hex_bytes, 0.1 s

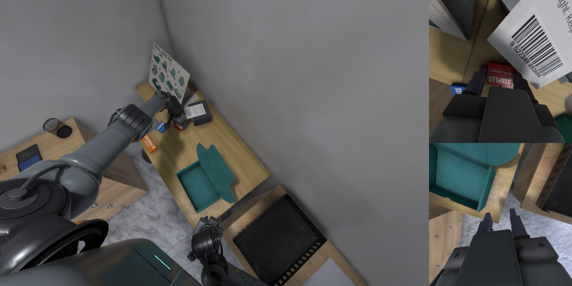R -15 789 -38, 6 97 22, 90 5 -44, 40. L -207 926 497, 0 100 0, 80 0 -60, 61. Base. Head 35 68. Camera 940, 0 93 38, 100 0 0

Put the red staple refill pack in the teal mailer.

80080080080080080092480080080080080080060E800800800800800
